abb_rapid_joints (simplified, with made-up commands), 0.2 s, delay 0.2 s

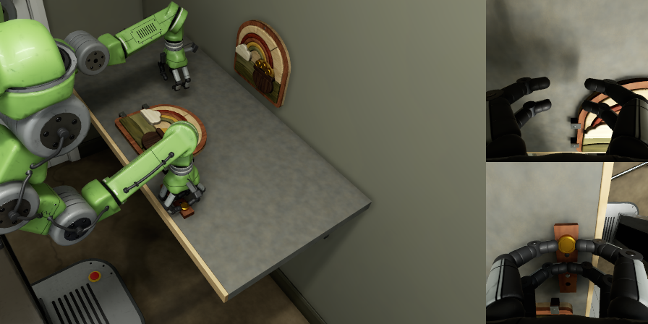R joints -9 -42 64 82 132 131 -40, 369 -153 12, 0 0 -100, -100 -2 0, 20, tips 18 -18 131, 18 18 130, -18 6 129, -18 -6 129. L joints 10 18 47 33 138 122 -143, 603 291 54, 0 0 -100, -2 -100 0, 45, tips 18 30 131, 18 -30 130, -18 -31 130, -18 31 130. Torso joints 768. Base. Camera -15 -805 984, 47 51 -72, 80 -58 10
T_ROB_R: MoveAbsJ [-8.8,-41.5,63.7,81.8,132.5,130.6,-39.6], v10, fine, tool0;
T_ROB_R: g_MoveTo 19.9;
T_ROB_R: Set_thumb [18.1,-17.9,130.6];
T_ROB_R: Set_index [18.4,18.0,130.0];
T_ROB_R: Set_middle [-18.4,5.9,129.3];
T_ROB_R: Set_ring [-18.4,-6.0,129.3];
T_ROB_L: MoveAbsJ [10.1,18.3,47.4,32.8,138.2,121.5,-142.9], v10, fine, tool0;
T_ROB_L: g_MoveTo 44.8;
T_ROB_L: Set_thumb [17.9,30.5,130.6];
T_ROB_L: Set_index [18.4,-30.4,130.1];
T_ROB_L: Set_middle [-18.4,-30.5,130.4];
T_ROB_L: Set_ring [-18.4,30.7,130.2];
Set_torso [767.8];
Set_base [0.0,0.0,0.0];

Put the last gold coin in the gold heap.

T_ROB_R: MoveAbsJ [-8.8,-42.3,65.1,82.0,131.4,132.2,-40.7], v40, fine, tool0;
T_ROB_R: g_MoveTo 4.9;
T_ROB_R: Set_thumb [17.9,-11.3,127.4];
T_ROB_R: Set_index [18.4,8.6,126.1];
T_ROB_R: Set_middle [-18.4,-0.3,125.9];
T_ROB_R: Set_ring [-18.4,1.1,125.1];
T_ROB_L: Set_thumb [17.9,30.6,130.6];
T_ROB_L: Set_index [18.4,-30.6,130.2];
T_ROB_L: Set_middle [-18.4,-30.8,130.5];
T_ROB_L: Set_ring [-18.4,31.0,130.4];
Set_base [0.0,-0.1,0.0];
